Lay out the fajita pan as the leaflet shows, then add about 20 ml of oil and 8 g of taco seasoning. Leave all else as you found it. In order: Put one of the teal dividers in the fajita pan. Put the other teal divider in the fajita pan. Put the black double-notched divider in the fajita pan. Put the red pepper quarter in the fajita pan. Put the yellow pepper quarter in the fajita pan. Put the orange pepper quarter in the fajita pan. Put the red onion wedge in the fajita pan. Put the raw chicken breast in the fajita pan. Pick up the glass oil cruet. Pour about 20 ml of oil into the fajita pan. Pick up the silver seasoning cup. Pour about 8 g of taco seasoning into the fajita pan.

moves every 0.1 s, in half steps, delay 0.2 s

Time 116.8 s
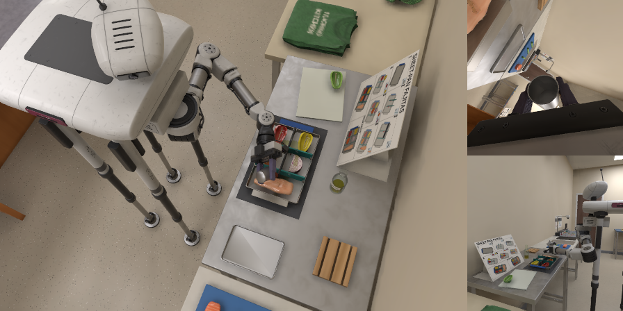C563 R505802375498504400573431495044e451789504

R546478458504510458500
R550490458506512444500e585510472
R554498456509514432500e589512464
R558502451511516423500e590506460
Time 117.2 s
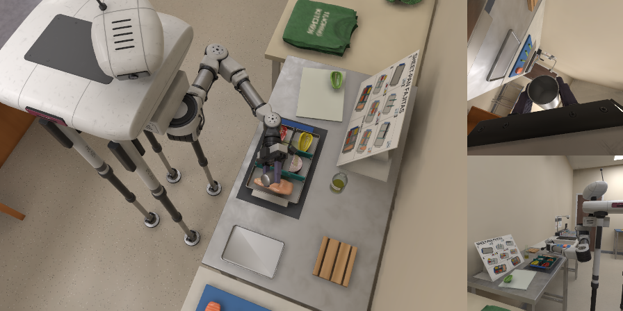C563 R510799370494506400560421492044e461789502

R560506449511516421500e590496454
R562508449511516421500
R562510451513518421500
R562512453515518419500
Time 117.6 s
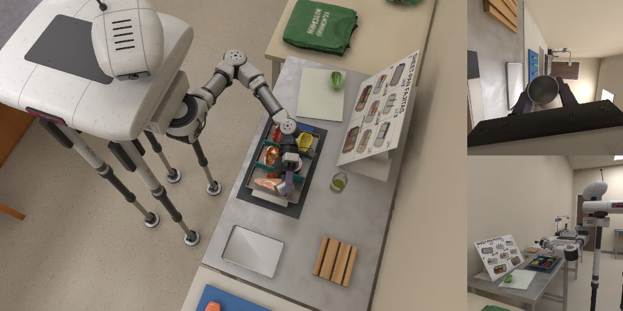C563 R522799360489517402512402481044e480790494

R562522453517516421500
R558532455517516421500
R554546462517516421500
R549558468519516421500
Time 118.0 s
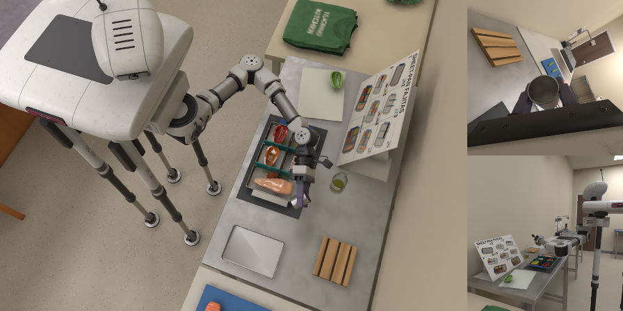C563 R535802350490533406455414475044e495786484

R539568476521516423500
R531574483521516425500
R522574489519516433500
R514570493516514445500
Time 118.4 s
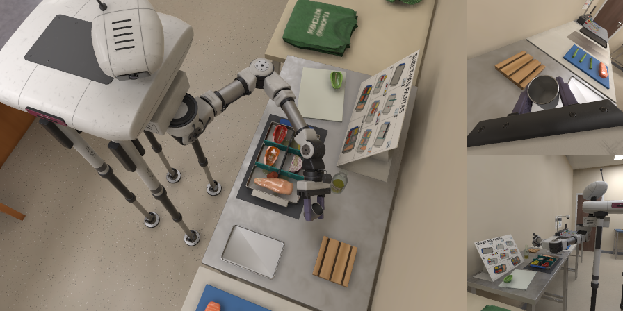C563 R545813343502547412414455475044e504782476

R508564498512508461500
R504558500507504478500
R502548502504502490500
R502538502502500498518
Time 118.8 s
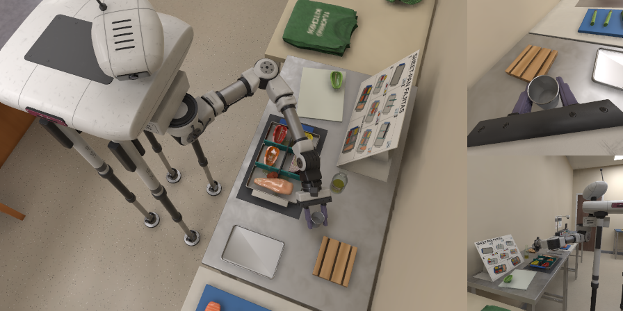C563 R548828341514554417402495481044e507778472

R500520500
hold
hold
hold
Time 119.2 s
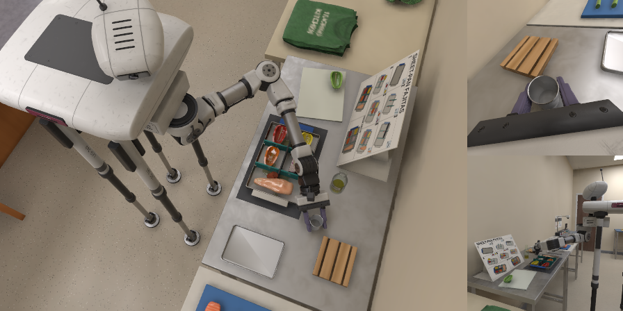C563 R549835341515554418402500482053e508780471

hold
R497486520
R492472540
R490458554
